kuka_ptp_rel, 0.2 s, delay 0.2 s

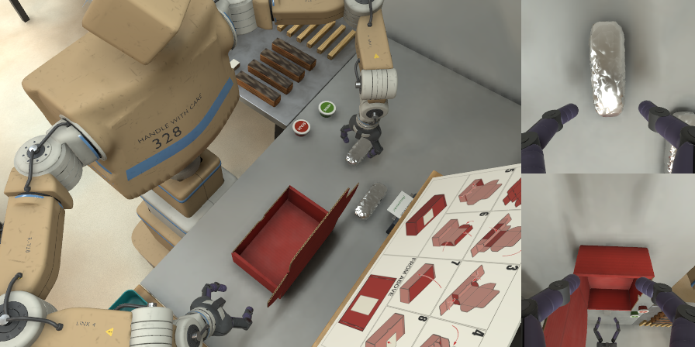R joints 94 50 -95 94 -62 25 -41, 425 -219 146, 0 56 -83, -100 0 0, 60, tips 0 -39 146, 0 38 146. L joints 103 40 -118 95 -73 4 -36, 409 353 69, 0 10 -99, 100 0 0, 66, tips 0 42 146, 0 -41 147. Torso joints 476. Base. Camera 584 -316 1070, -30 37 -88, 78 63 -1

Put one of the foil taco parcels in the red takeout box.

R: GRIP(60.8)
L: PTP_REL {A1 0.07, A2 0.10, A3 -0.08, A4 -0.01, A5 -0.15, A6 -0.19, A7 -0.18}
